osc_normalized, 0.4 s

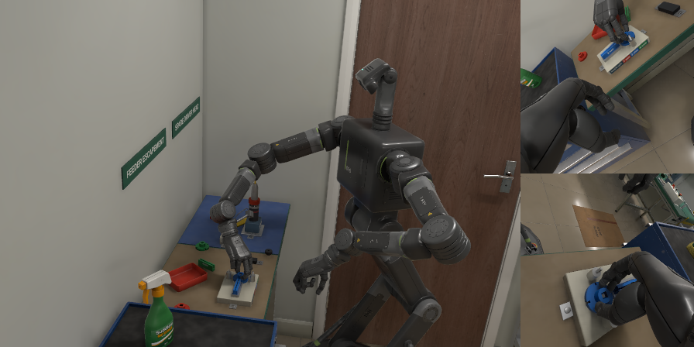R 461 -1 50, 0 0 -100, -32 95 0, 24, tips 14 25 124, 24 64 126, 6 66 125, -10 43 56, -22 42 51. L 301 230 111, -1 0 -100, -87 50 0, 31, tips 15 -24 124, 24 -70 126, 7 -70 125, -10 -40 66, -22 -39 59. Base. Camera 899 1495 1059, -29 -88 -38, -96 29 5

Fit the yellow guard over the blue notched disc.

[-0.004, -0.005, 0.245, 0.000, 0.000, 0.000, 0.29, 0.006, -0.002, -0.001, 0.000, 0.023, -0.001, 0.000, 0.014, -0.001, 0.001, -0.011, 0.034, 0.000, -0.012, 0.032, 0.000, 0.000, 0.000, 0.000, 0.000, 0.000, 0.35, 0.000, 0.000, 0.000, 0.000, 0.000, 0.000, 0.000, 0.000, 0.000, 0.000, 0.000, 0.000, 0.000, 0.000, 0.000, 0.000, 0.000, 0.000]
